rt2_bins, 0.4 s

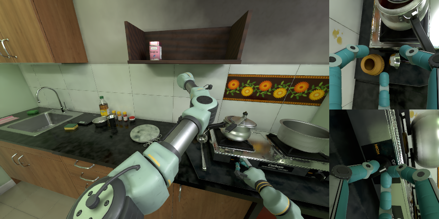R 679 243 88, 57 79 -22, 67 -30 67, 7, tips 0 -17 146, 5 10 142, -3 5 139. L 659 520 347, 65 -20 -73, -29 -96 1, 55, tips 0 36 147, 31 -18 147, -31 -18 147. Camera 73 82 616, 48 78 -40, 85 -52 0

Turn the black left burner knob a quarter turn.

0 128 128 129 93 87 141 222 128 128 128 128 128 128 128 128 128 128 128 128 128 128 128 156 128 128 128 128 128 128 128 128 128
